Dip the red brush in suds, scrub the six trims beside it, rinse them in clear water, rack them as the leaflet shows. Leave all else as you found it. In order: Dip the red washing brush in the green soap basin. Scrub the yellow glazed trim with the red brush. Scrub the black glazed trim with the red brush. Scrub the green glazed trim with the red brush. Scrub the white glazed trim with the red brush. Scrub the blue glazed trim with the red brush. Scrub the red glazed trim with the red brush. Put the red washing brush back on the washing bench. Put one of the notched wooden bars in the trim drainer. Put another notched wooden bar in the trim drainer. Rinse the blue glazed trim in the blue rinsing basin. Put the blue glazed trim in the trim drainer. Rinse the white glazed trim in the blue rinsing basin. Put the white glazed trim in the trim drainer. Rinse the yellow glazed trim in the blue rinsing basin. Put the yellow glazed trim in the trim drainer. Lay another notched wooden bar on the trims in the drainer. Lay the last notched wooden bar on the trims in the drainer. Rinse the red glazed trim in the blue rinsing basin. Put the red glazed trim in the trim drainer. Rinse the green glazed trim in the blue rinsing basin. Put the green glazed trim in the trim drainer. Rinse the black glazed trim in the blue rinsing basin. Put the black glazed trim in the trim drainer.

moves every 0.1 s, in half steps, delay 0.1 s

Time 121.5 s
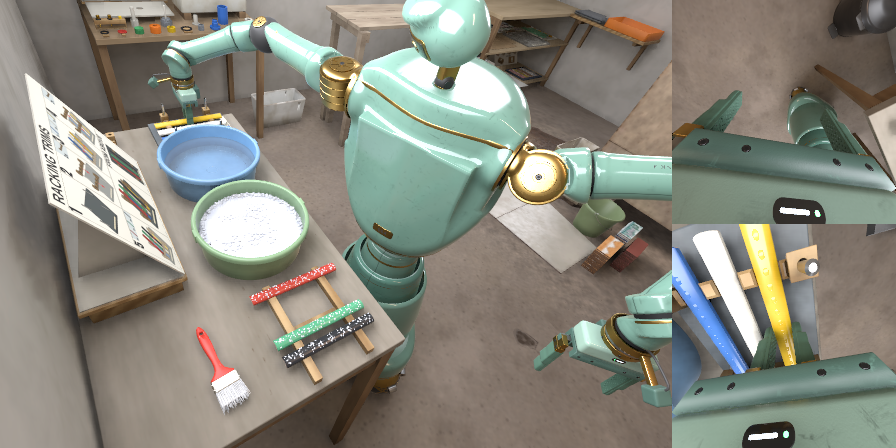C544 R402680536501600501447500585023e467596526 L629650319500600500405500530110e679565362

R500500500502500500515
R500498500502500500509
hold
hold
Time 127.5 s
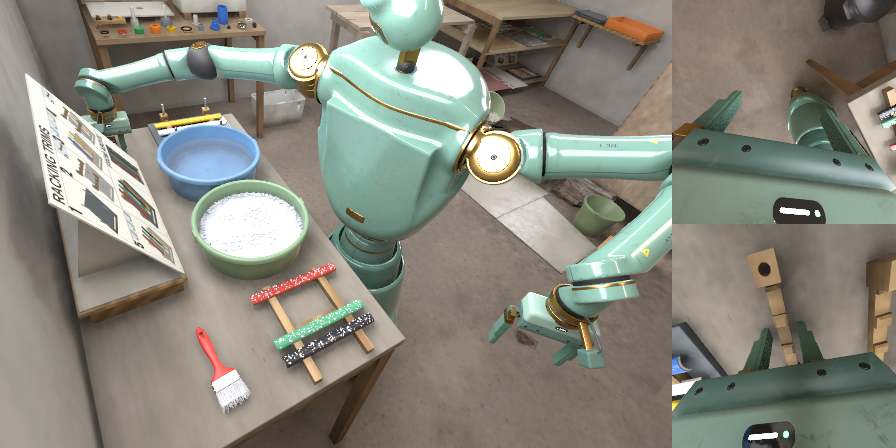C544 R361685486499600500414500450035e429612505 L611650331500600500405500530110e661565374

hold
R500498502500500500465
hold
hold
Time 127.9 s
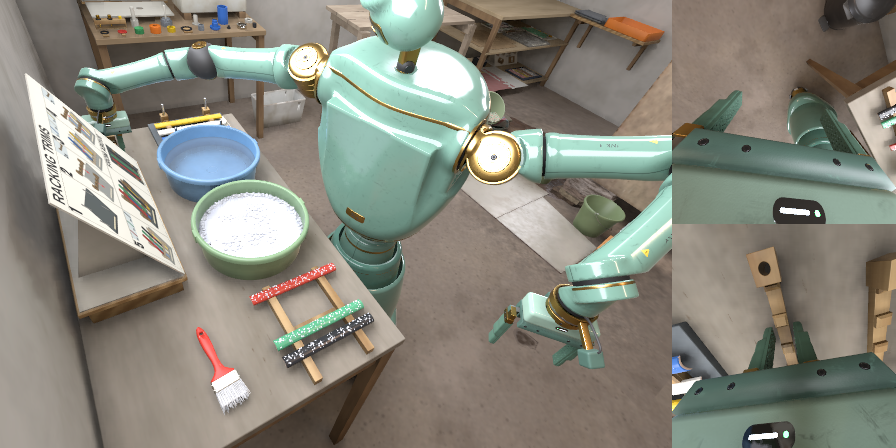C544 R361684486499600500414500450015e429612505 L611650331500600500405500530110e661565374

hold
hold
hold
R502476500
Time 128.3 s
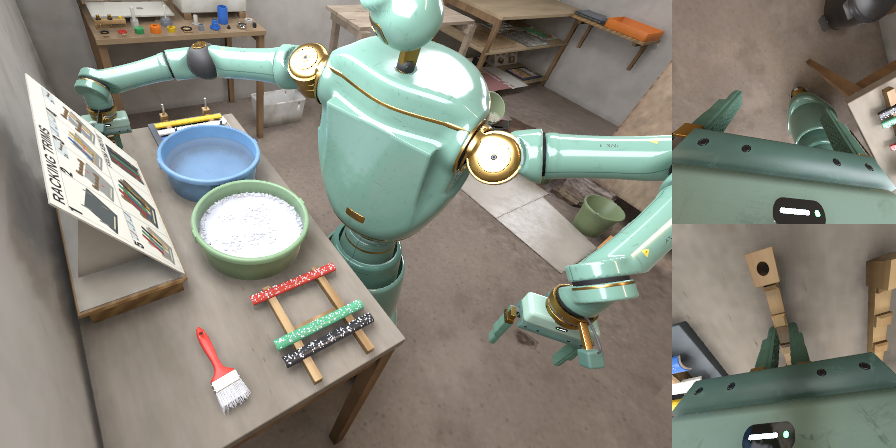C544 R361684486499600500414500450015e429612505 L611650331500600500405500530110e661565374

R500450500
R500426500
R502414500
R507408505
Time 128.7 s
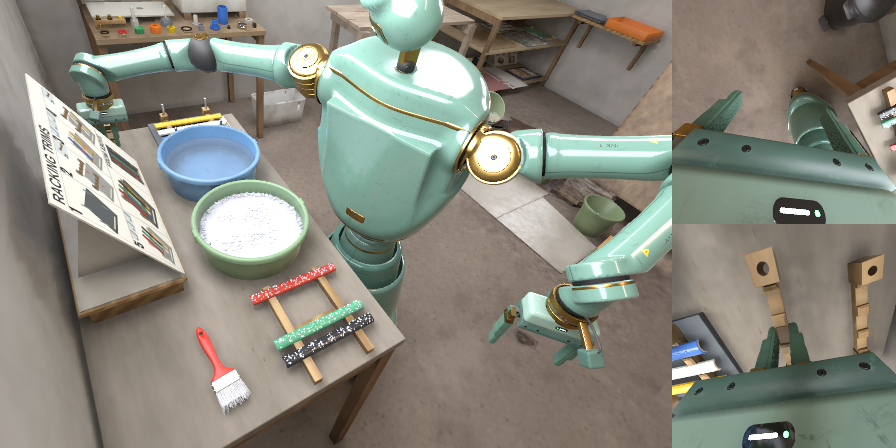C544 R361670486499600500414499450015e429606509 L611650331500600500405500530110e661565374

R516410513
R539434531500498500500
R563464549
R577486560500498498500
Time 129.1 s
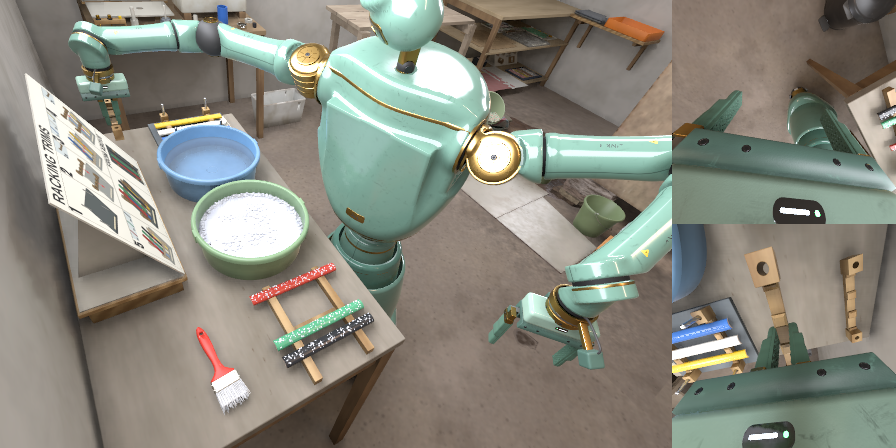C544 R371656494498600501414499449015e436597522 L611650331500600500405500530110e661565374

R583498561
R583504561499498496500e565454570
R579504558
R565504547498498498500
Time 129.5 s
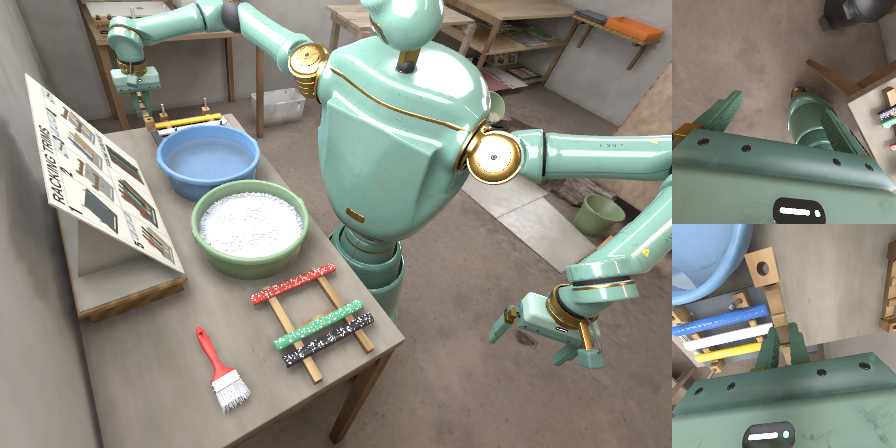C544 R386656504499600500415499448015e449587537 L611650331500600500405500530110e661565374

R547502534
R526502516
R509500506
hold
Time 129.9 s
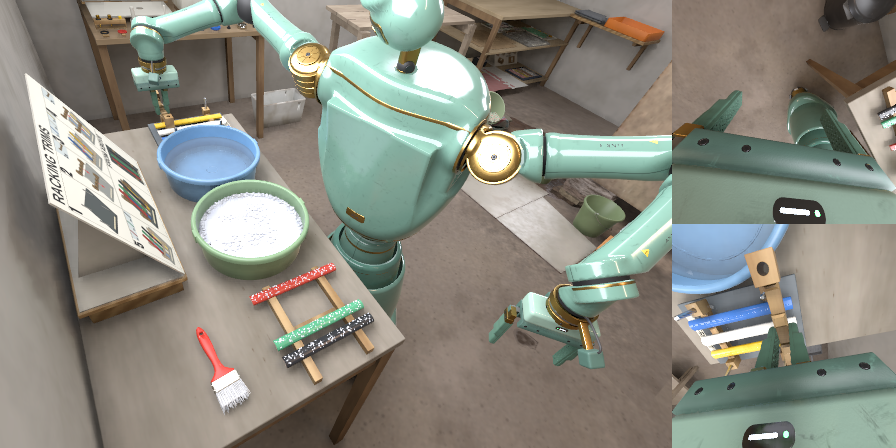C544 R393657509500600500415500447015e455584541 L611650331500600500405500530110e661565374

hold
hold
hold
hold
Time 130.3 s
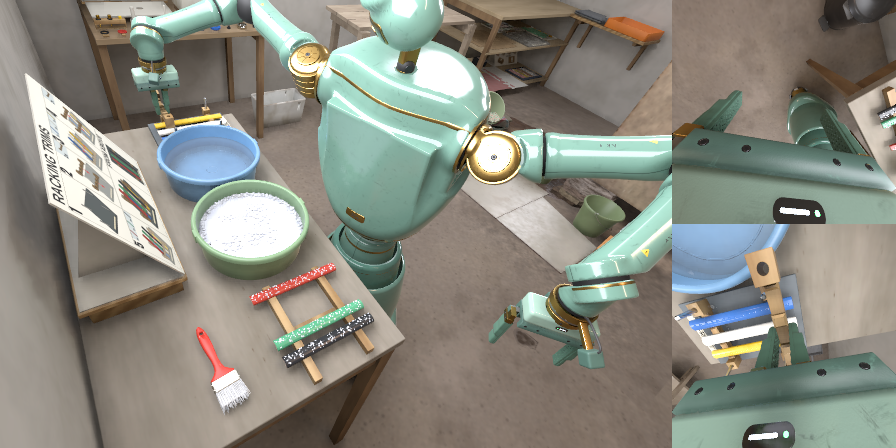C544 R393657509500600500415500447015e455584541 L611650331500600500405500530110e661565374

hold
hold
R500498502
hold
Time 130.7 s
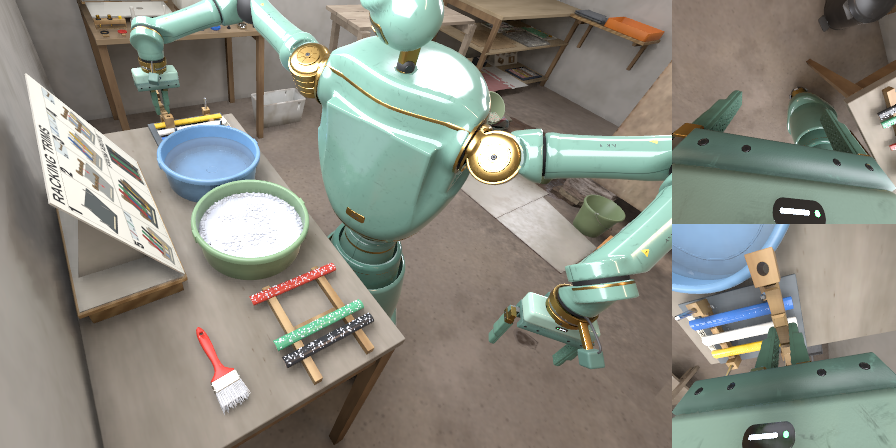C544 R393657509500600500415500447015e454583541 L611650331500600500405500530110e661565374

hold
hold
R498506522
R499512542
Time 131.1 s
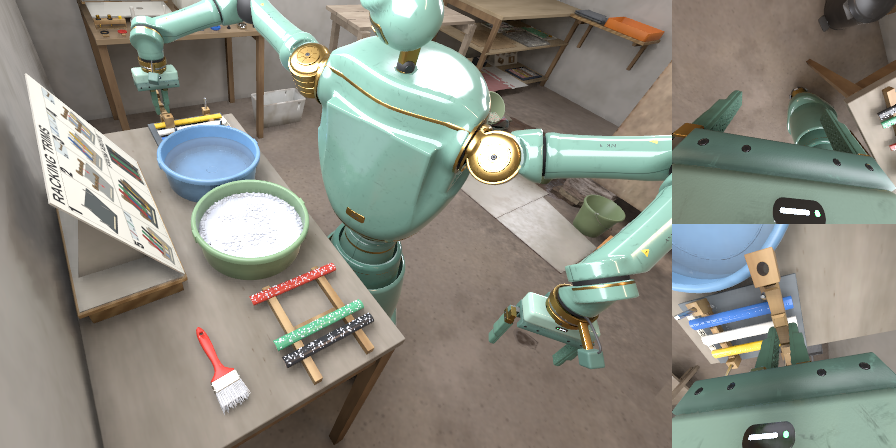C544 R392657511500600500415500447015e455583541 L611650331500600500405500530110e661565374

R501518545
R500522538
R500526522502500500500
R501528508
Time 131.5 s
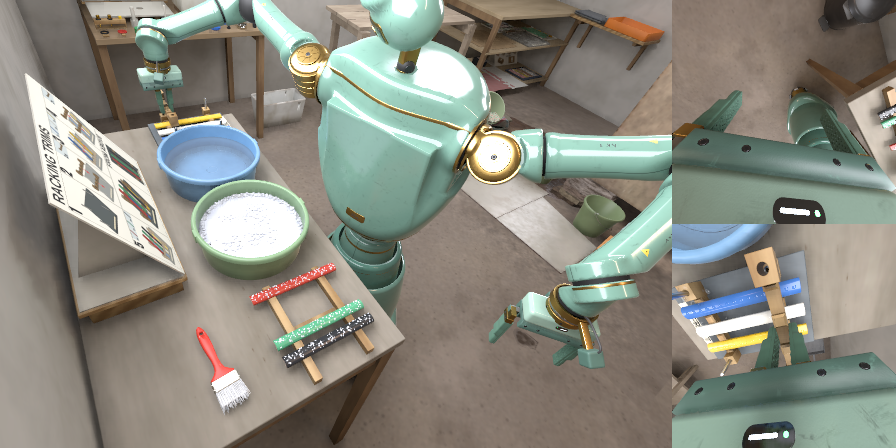C544 R393663518500600501415500447015e456584542 L611650331500600500405500530110e661565374

R502536500e492520499
R500546502
R498546502
R500534502
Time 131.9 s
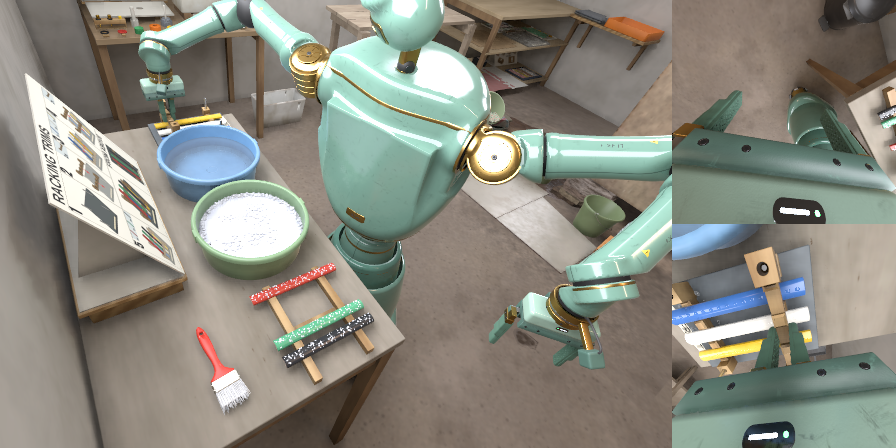C544 R393671518500600501415500447015e454587541 L611650331500600500405500530110e661565374

R500518502
hold
hold
R499500504500500500517
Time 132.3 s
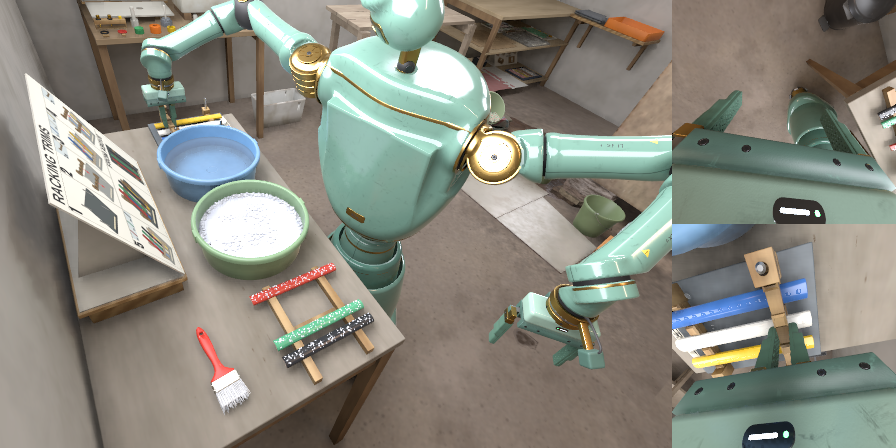C544 R393673518500600501415500447015e454588541 L611650331499600500405500530110e661565374

hold
hold
hold
hold
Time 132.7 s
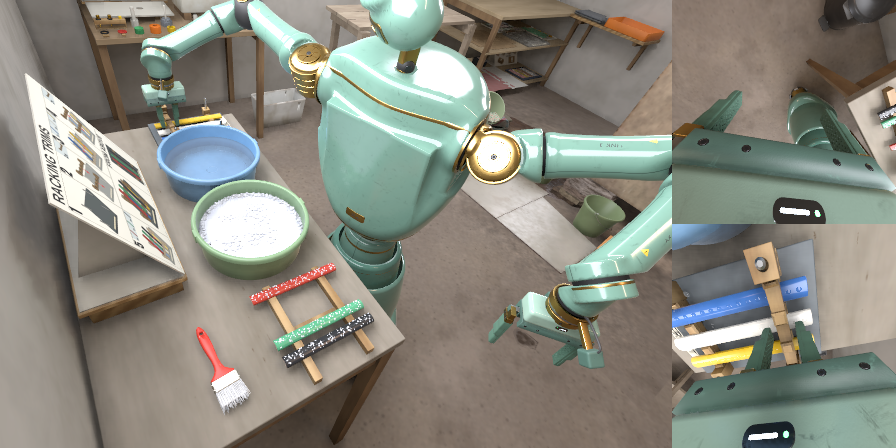C544 R393673519500600501415500447032e454588541 L611650331500600500405500530110e661565374

R500500498
hold
hold
hold
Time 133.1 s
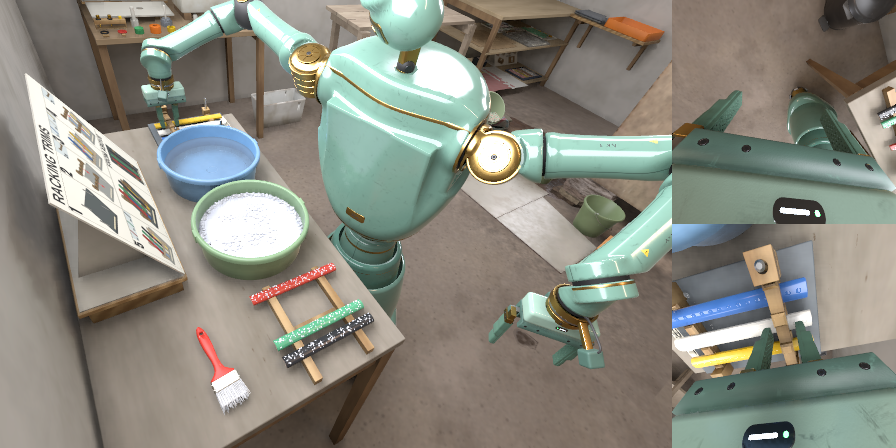C544 R393673518500600501415500447032e453588541 L611650331500600500405500530110e661565374

R500470500
R498442500500502500500
R492424488496510501500
R480424472492522501500
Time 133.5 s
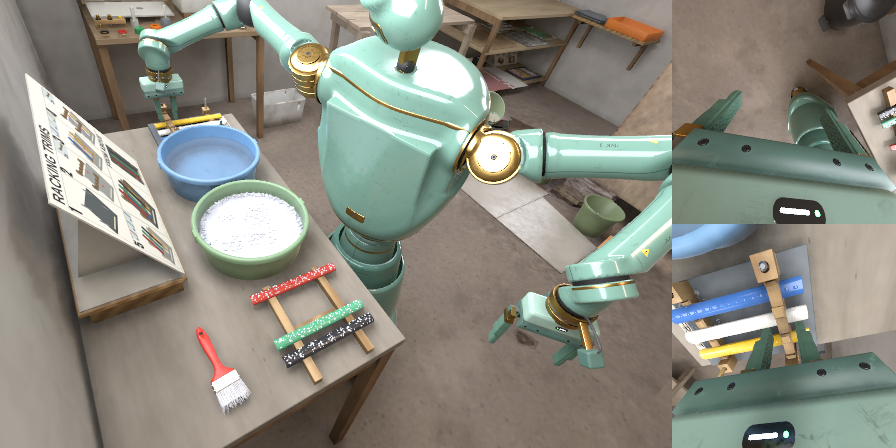C544 R391661517499600499412498452032e456585542 L612650331500600500405500530110e661565374

R458452446488540502500
R438482425481558503500e460534473
R431498415477564502500
R429498415477566504503
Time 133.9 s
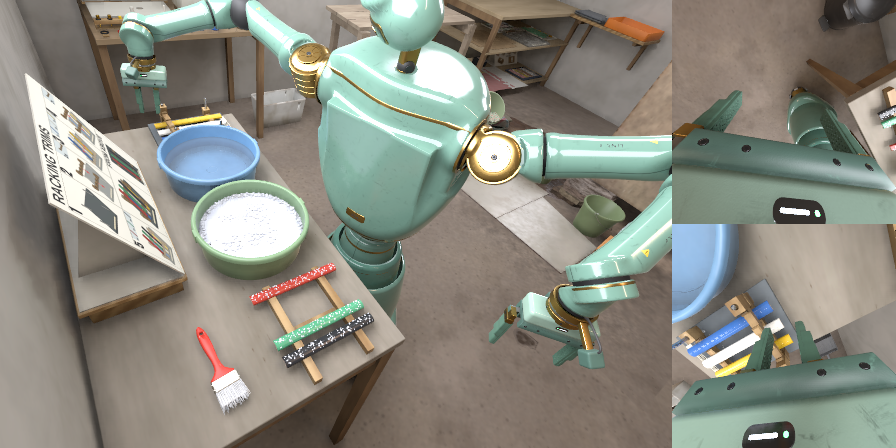C544 R380657503495599488401494486032e448589537 L611650331500600500405500530110e661565374

R429498413477566504500
R429498415477566504500
R427498415479568505500
R425498416479568507500
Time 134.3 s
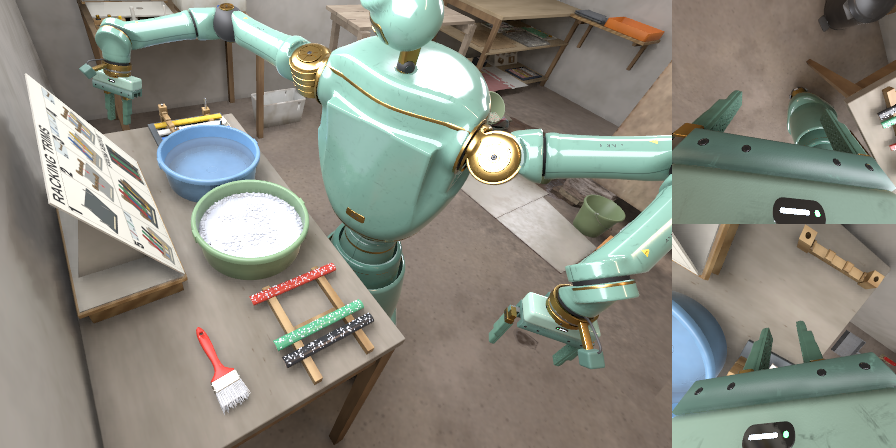C544 R365657485484596477407493535035e439595527 L611650331500600500405500530110e661565374

R427498417477566506500
R428496419479564507500
R440496433483554505500
R456498450487540506500
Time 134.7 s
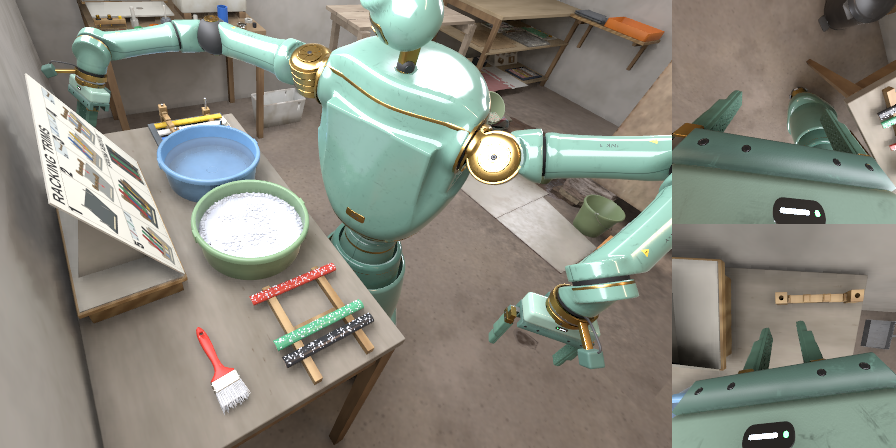C544 R350656469470592474432498573035e432600515 L611650331500600500405500530110e661565374

R476498476491522505500
R491498492
hold
hold
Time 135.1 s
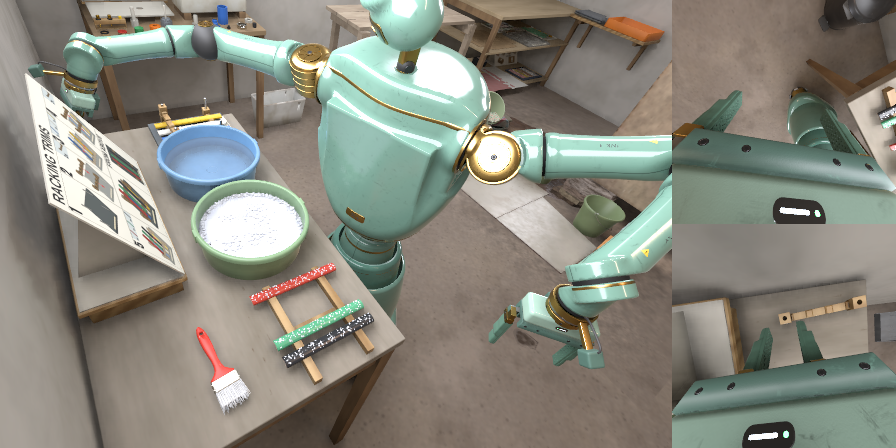C544 R347656466465590473439500579035e430601512 L611650331500600500405500530110e661565374

hold
hold
hold
R496520497
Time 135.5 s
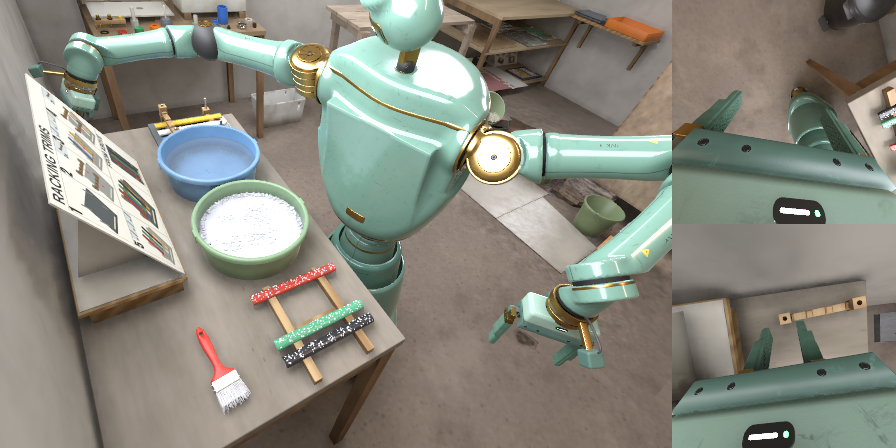C544 R347656466465590473439500579035e430601513 L611650331500600500405500530110e661565374

R493542495
R491562490500502498500
R491570490
R491566490
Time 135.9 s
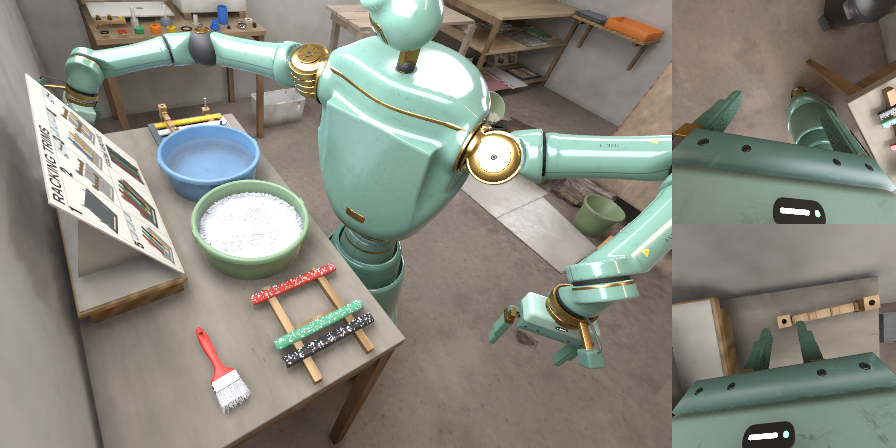C544 R345670464466590474440501580035e429606507 L611650331500600500405500530110e661565374

R491556492e493518470
R491546494
R493534495
R496520497
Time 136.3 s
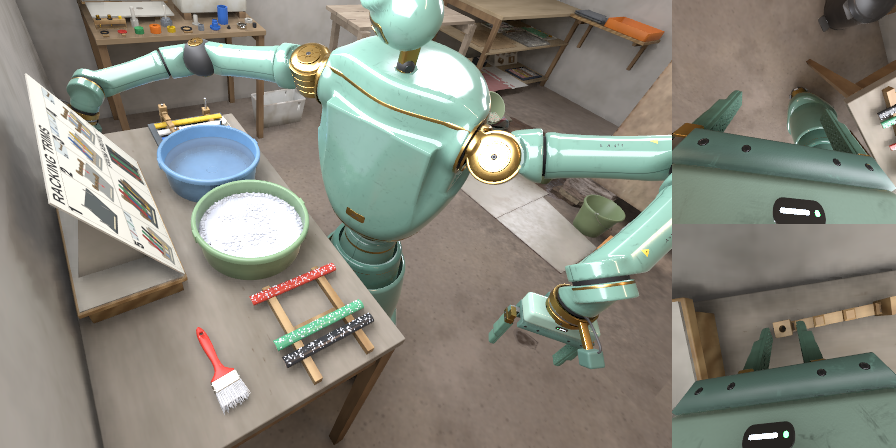C544 R343679463466590474440500580035e427610501 L611650331500600500405500530110e661565374

hold
R500498500
R502498500500500500465
hold
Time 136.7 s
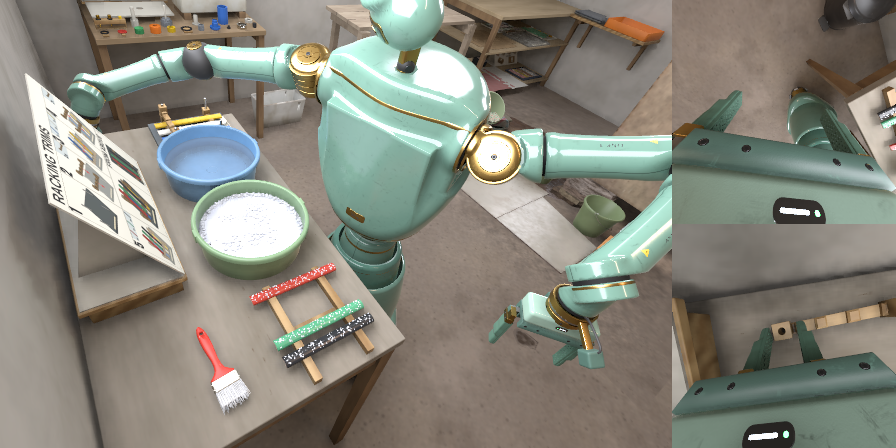C544 R343679462466590474440500580026e427610501 L611650331500600500405500530110e661565374

hold
R500500500
hold
hold
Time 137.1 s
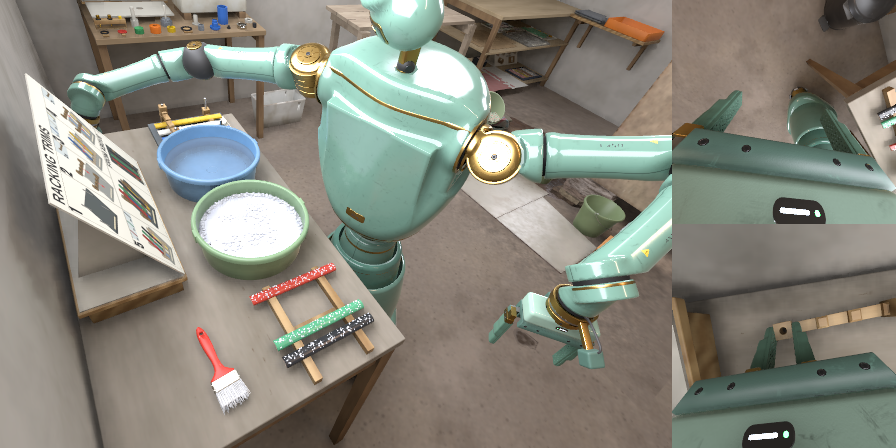C544 R343679462466590474440500580023e427610501 L611650331500600500405500530110e661565374

R506474503
R511444508
R516418515
R520406515
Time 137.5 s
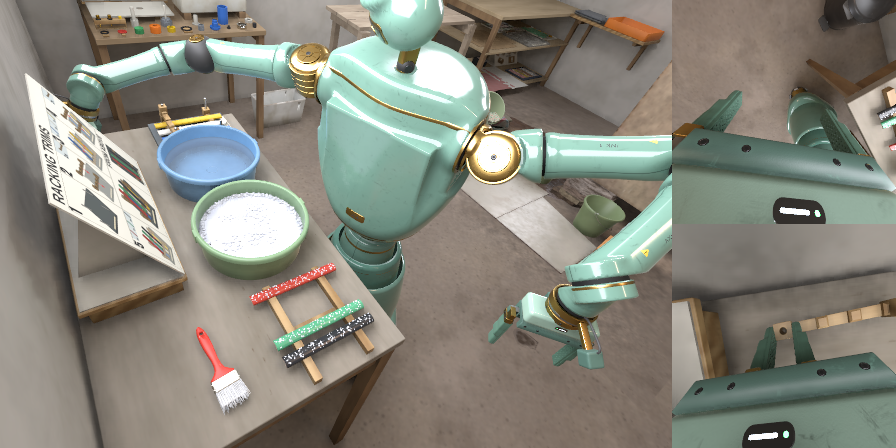C544 R345669464466590474440500580023e429605507 L611650331500600500405500530110e661565374

R531404521500498500500
R544410528
R566438540500498500500
R585468549
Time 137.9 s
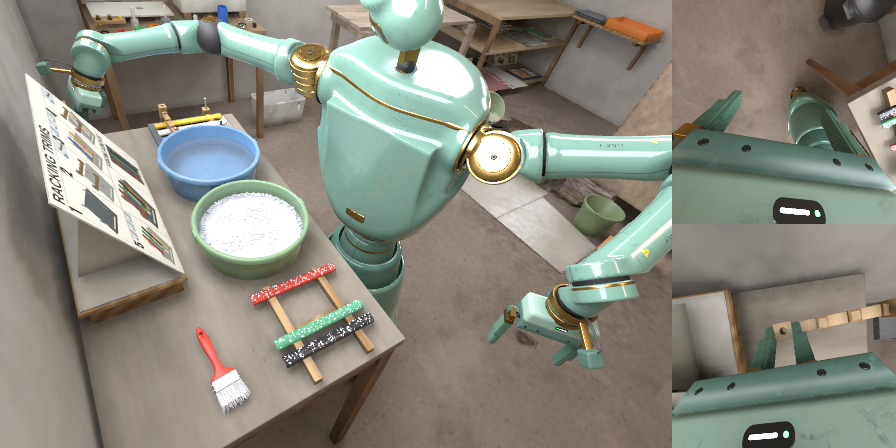C544 R355652470465590474439499580023e435597521 L611650331500600500405500530110e661565374

R596488555500496498500
R598498555e572470579
R599502553500496498500e575476571
R601504551
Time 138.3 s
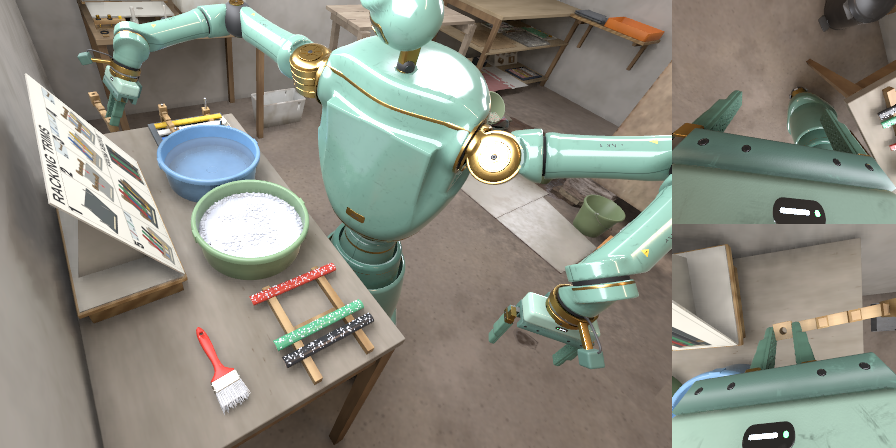C544 R375651481465590473438499578023e451590539 L611650331500600500405500530110e661565374

R601502551498496498500
R601502551498496498500
R601502551500494498500e594482546
R598504547500494498500e595488538
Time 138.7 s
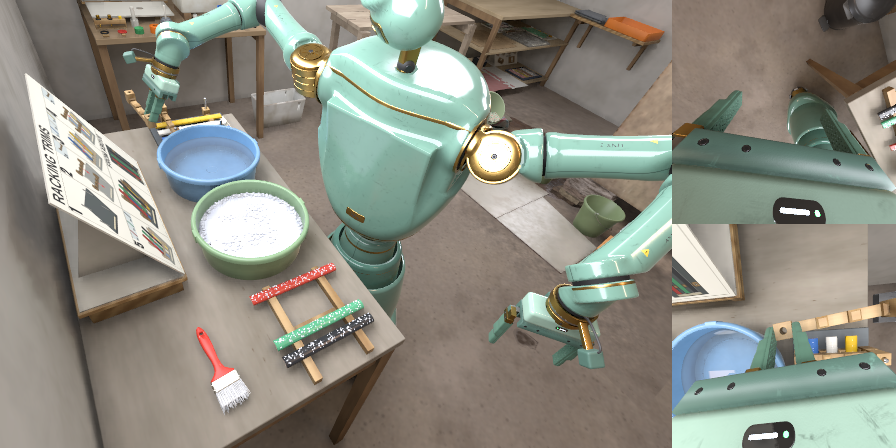C544 R397651491466590472436499576023e470585550 L611650331500600500405500530110e661565374

R581502536e581490528
R560502526500496498500
R534502514
hold
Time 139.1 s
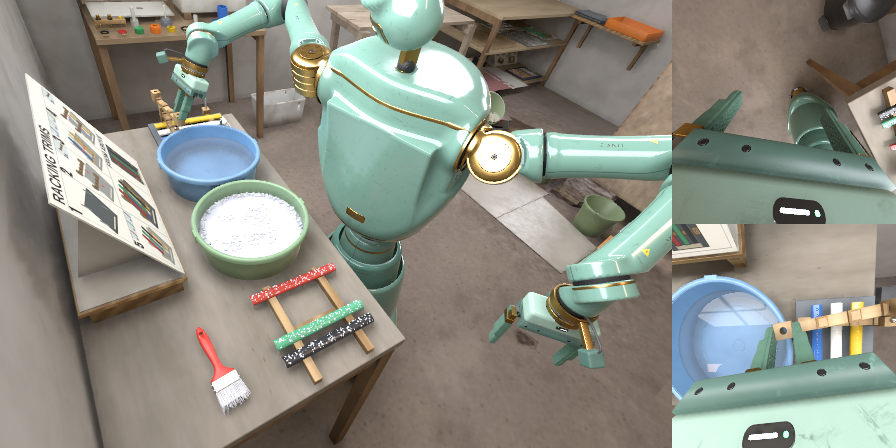C544 R410651497467590471434500575023e483583555 L612650331499600500405500530110e661565374

R502500500
hold
B499500499
B495505491
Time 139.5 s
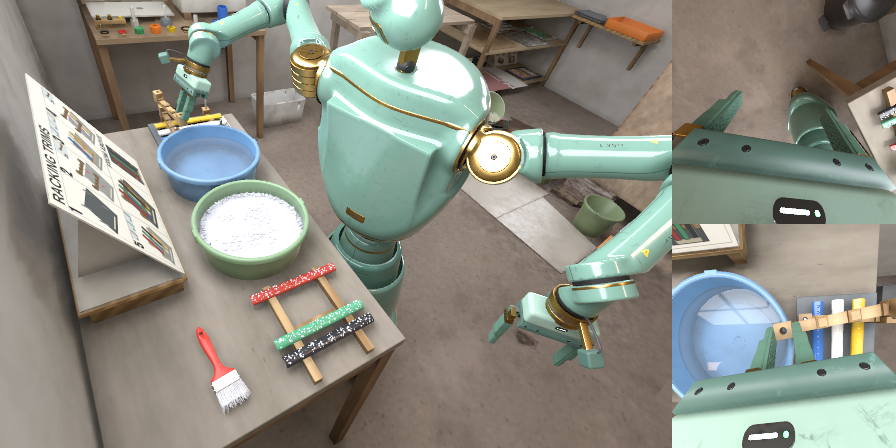C544 R410652497468590471434500575023e484583555 L611650331500600500405500530110e661565374

B488513477
B482521464
B478525457
B477526455
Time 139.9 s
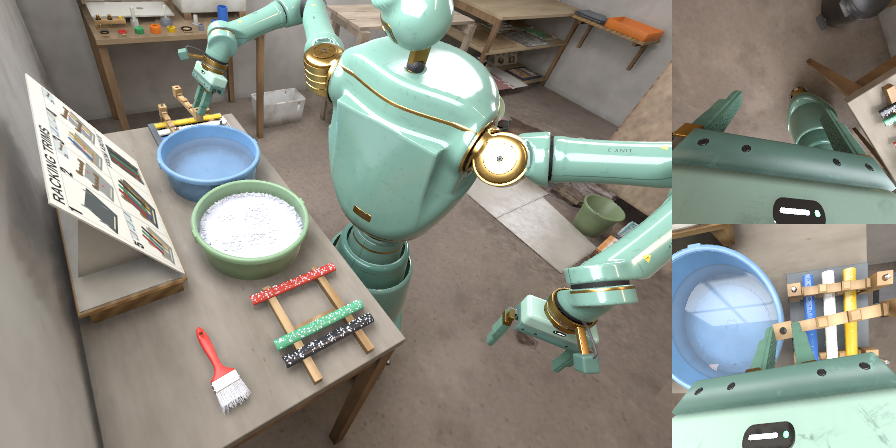C544 R428651515465590475442500582023e503583562 L609650327500600500409500541110e663565366

B479523460
B486515473
hold
hold
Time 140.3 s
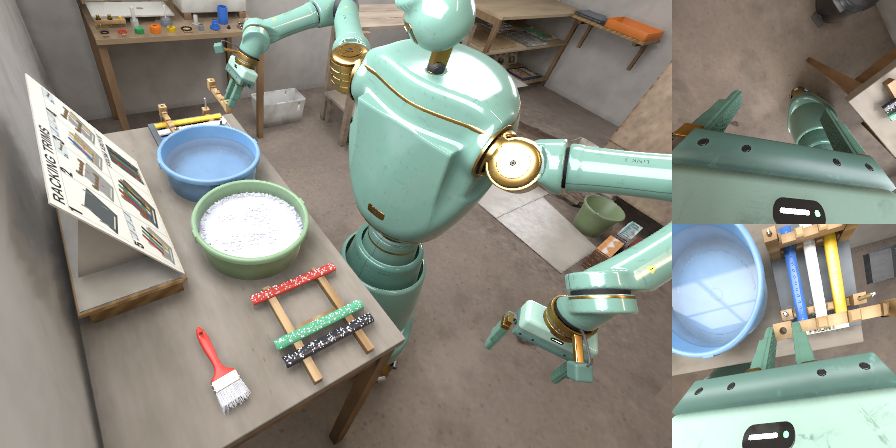C544 R439651524463590477448500585023e521583568 L608650325499600500412499547110e664565359

hold
hold
hold
hold
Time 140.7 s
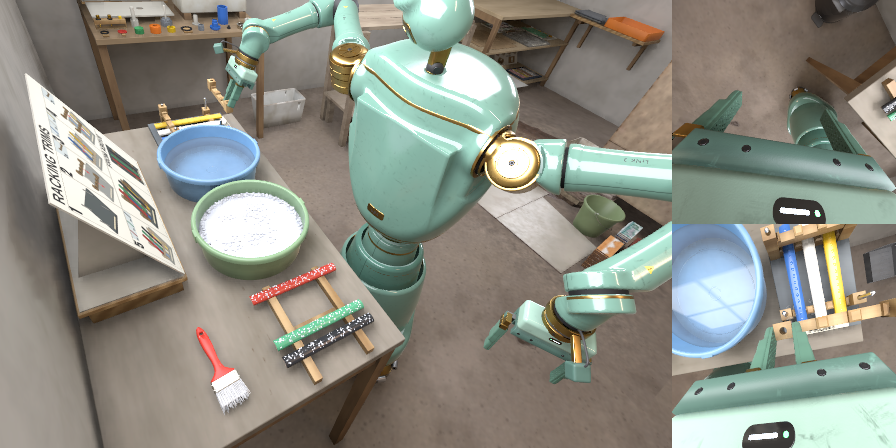C544 R439651524463590478448500585023e521583568 L607650325499600500412499547110e664565359

hold
hold
hold
hold
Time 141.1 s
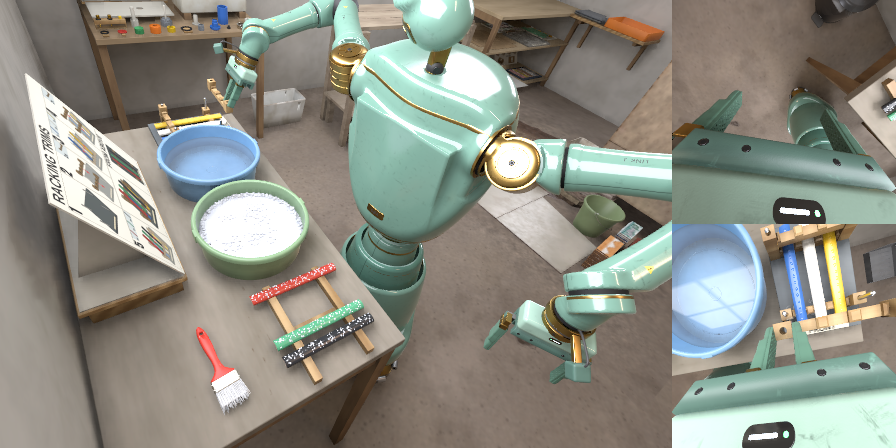C544 R439652524463590477448500585023e521583568 L607650325500600500412500547110e664565359

hold
hold
hold
hold
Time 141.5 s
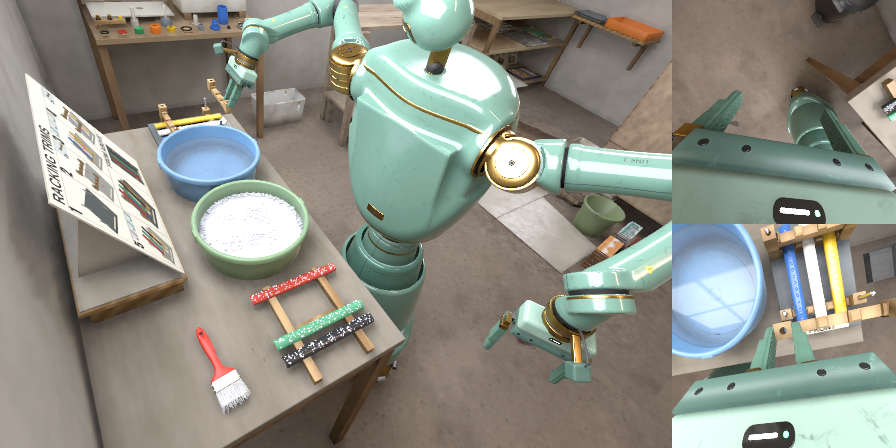C544 R438652524463590477448500585023e521583568 L607650325500600500412500547110e664565359

R480510490
R464520480498500500500
R468528484
R484530492
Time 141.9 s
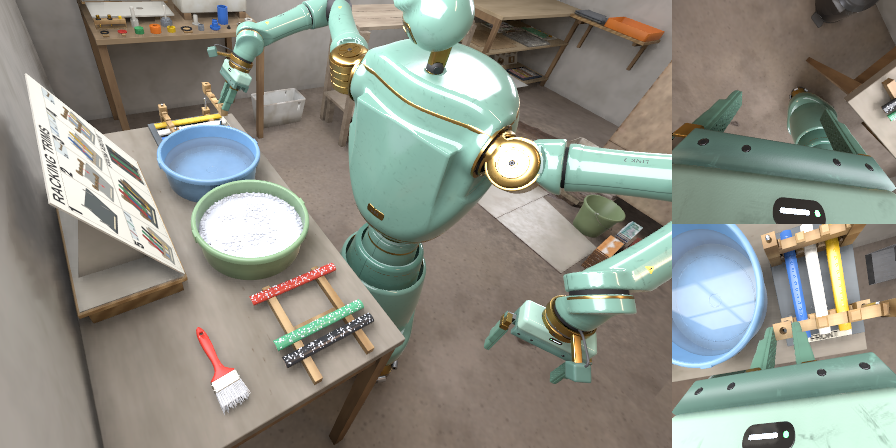C544 R433656521464590477447501585023e513585567 L607650325500600500412500547110e664565359

R496538498500500500500
R500548500
R500548502e488520500
R500540500
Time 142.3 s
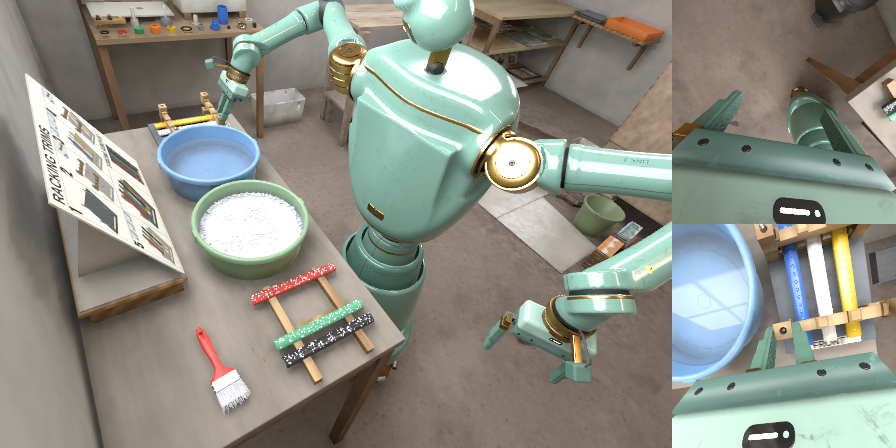C544 R432666521464590476447501585023e510588567 L607650325500600500412500547110e664565359

R502524502
R502508502
hold
hold
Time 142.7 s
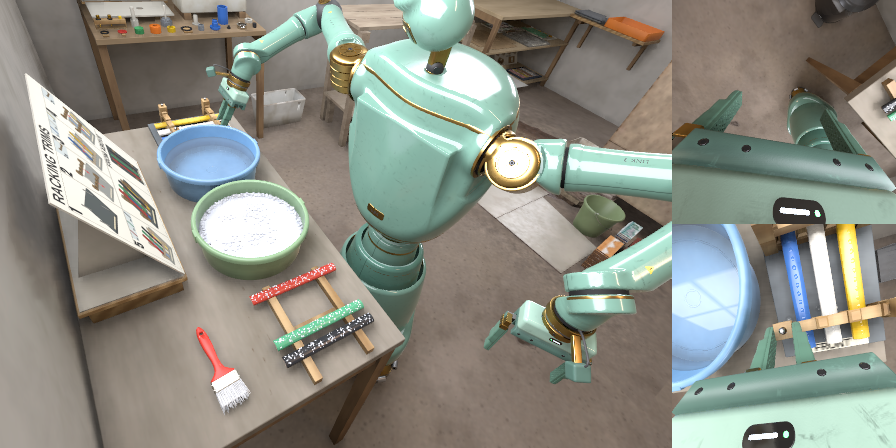C544 R433668521464590477447501585023e509589567 L607650325500600500411500547110e664565359

hold
hold
hold
hold
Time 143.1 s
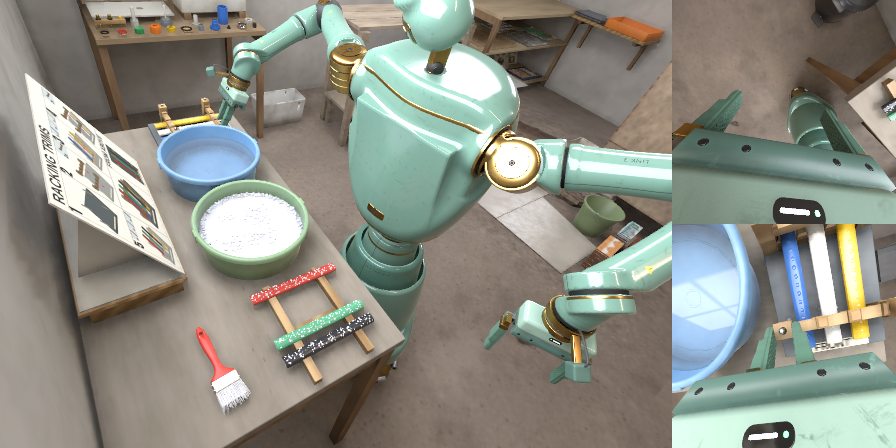C544 R433668521464590477447501585023e509589567 L607650325500600500412500547110e664565359

R500500500500500500514
R500500500500500500509
hold
hold
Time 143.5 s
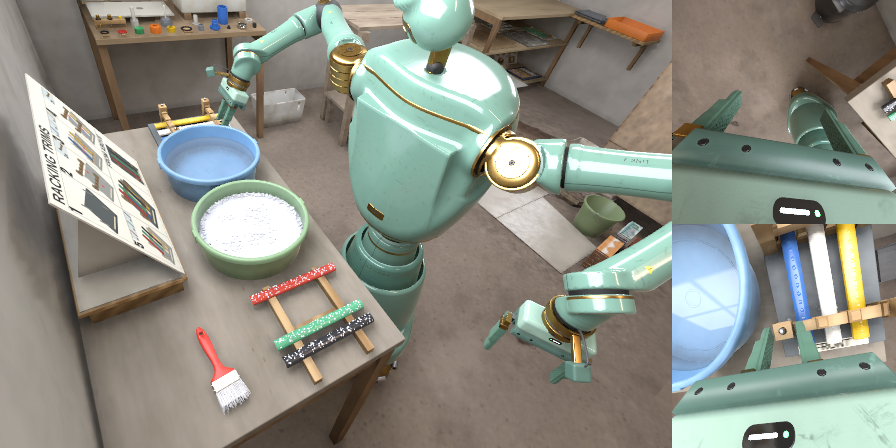C544 R433668521464590477447501585032e509589567 L607650325500600500412500547110e664565359

hold
hold
R506472504
R512446504
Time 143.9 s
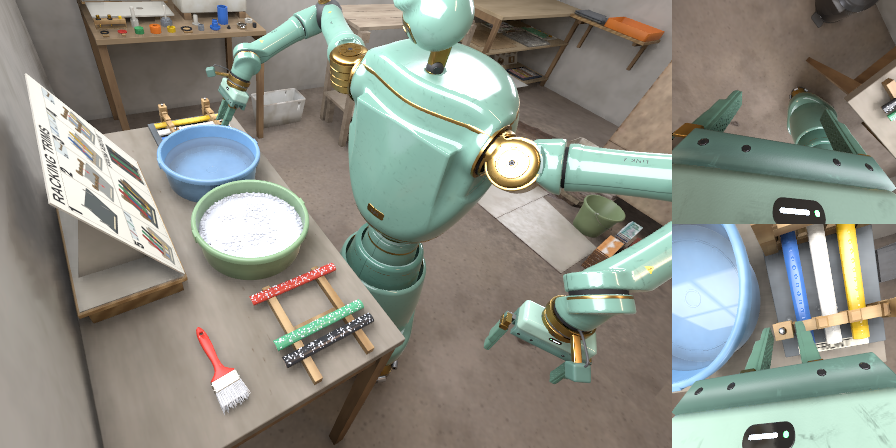C544 R433666521464590476447501585032e510588567 L607650325500600500412500547110e664565359

R516442484502500498500
R516452454504502496500
R513472424504504494500e460496490
R513492404506504492500e432508485
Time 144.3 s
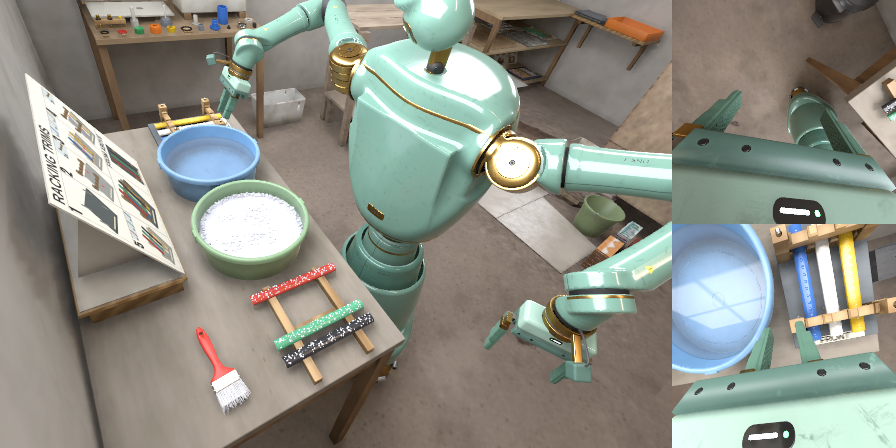C544 R436656512466592479449500586032e509585566 L607650325500600500411500547110e664565359

R515500394506504492500
R517502394506504492500
R521500394506504492500
R525500394506504492500
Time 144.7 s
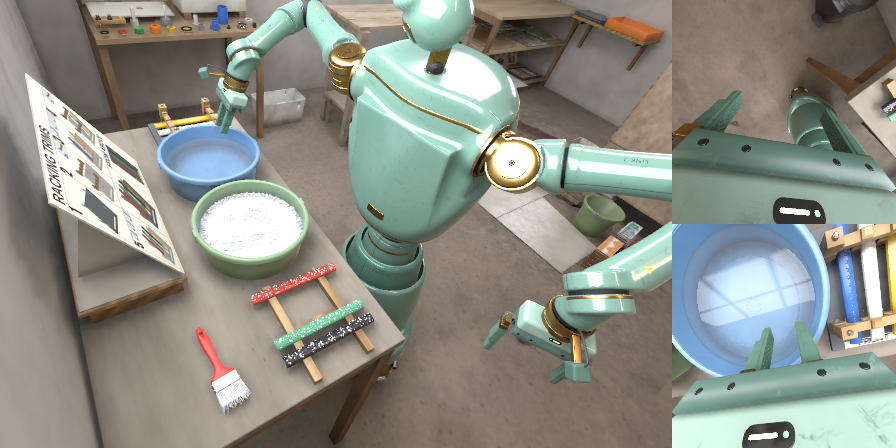C544 R439656490471594485452499588032e489588560 L607650325500600500412500547110e664565359

R529500396506504492500
R531500398508504492500
R537500398508504492500
R539500400506504490500
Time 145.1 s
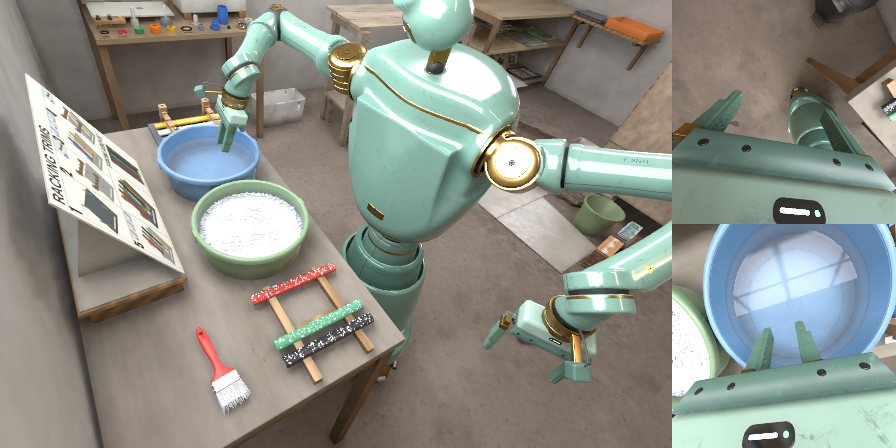C544 R446656467476597491455497589032e467598543 L607650325500600500412500547110e664565359

R541500402506504490500
R543500400506506492500e431532381
R547500400506506492500e443524375
R547498404508504490500
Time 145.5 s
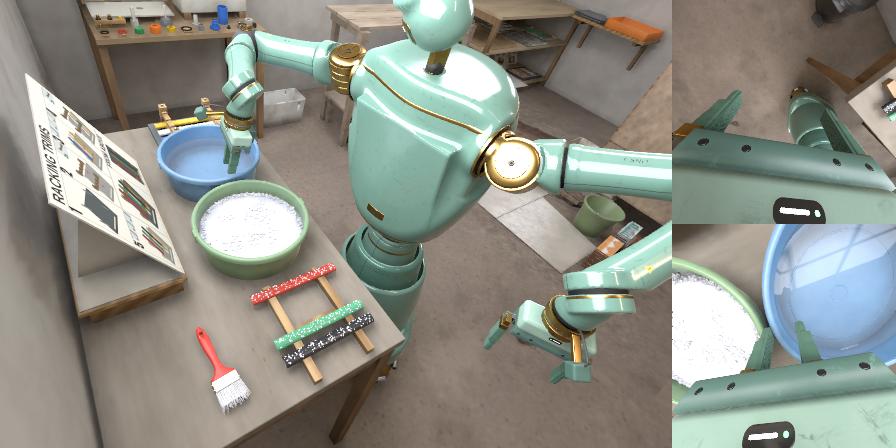C544 R455657445482598496458496591032e452605518 L607650325500600500412500547110e664565359

R551498405506504490500
R553498405506504492500
R557500407506504490500
R559500409506504490500
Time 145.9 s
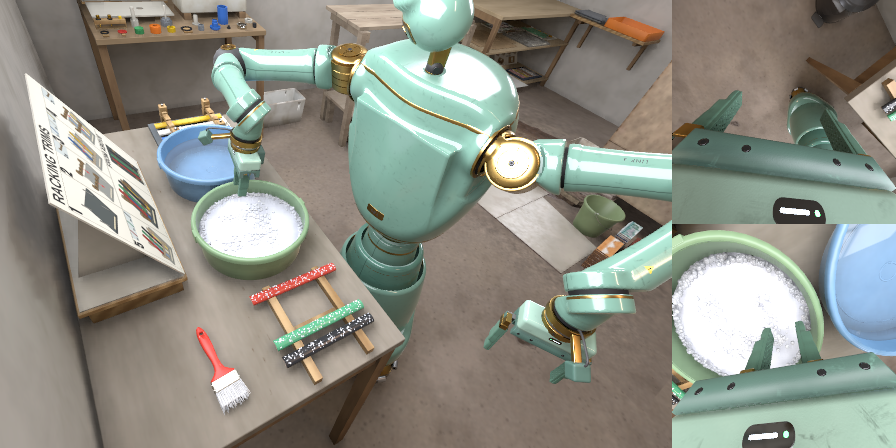C544 R466657425489599502461494592032e448609491 L607650325500600500412500547110e664565359

R563498411506504490500
R563498415504504492500
R553498429504504492500
R539500450502504494500
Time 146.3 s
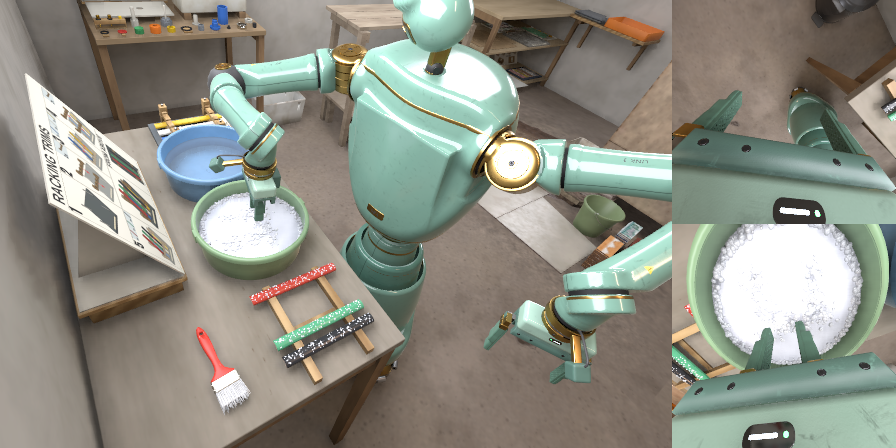C544 R478656407496600507464492593032e451610468 L607650325500600500412500547110e664565359

R522500474
hold
hold
hold
